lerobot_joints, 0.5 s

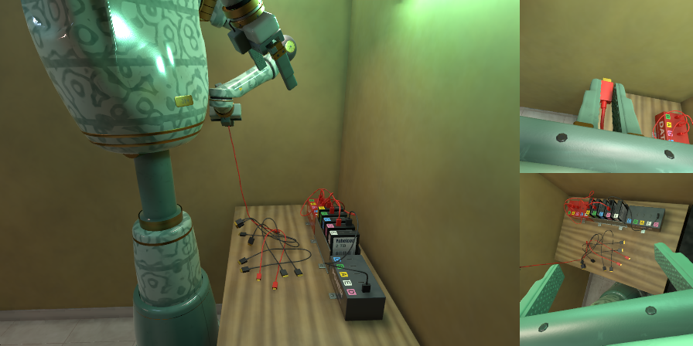R joints 105 29 -116 119 -103 34 30, 372 20 690, 11 62 -78, 80 -52 -29, 110. L joints 57 49 -145 134 99 -125 96, -10 399 498, -40 74 -54, 88 48 1, 15. Torso joints 764. Base. Camera 645 -542 700, -46 82 -34, 88 48 -2
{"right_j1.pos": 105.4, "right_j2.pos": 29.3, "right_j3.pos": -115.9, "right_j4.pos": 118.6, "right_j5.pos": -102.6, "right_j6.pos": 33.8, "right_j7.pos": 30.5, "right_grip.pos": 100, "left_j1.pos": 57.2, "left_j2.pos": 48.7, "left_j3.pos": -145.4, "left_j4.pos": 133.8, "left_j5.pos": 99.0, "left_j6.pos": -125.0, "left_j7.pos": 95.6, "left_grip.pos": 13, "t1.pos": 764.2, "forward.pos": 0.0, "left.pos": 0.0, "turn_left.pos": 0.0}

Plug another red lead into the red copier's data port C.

{"right_j1.pos": 105.5, "right_j2.pos": 29.5, "right_j3.pos": -115.9, "right_j4.pos": 118.5, "right_j5.pos": -102.1, "right_j6.pos": 33.8, "right_j7.pos": 29.9, "right_grip.pos": 100, "left_j1.pos": 59.0, "left_j2.pos": 79.2, "left_j3.pos": -130.4, "left_j4.pos": 139.0, "left_j5.pos": 103.5, "left_j6.pos": -135.0, "left_j7.pos": 78.6, "left_grip.pos": 0, "t1.pos": 763.6, "forward.pos": 0.0, "left.pos": 0.0, "turn_left.pos": 0.0}
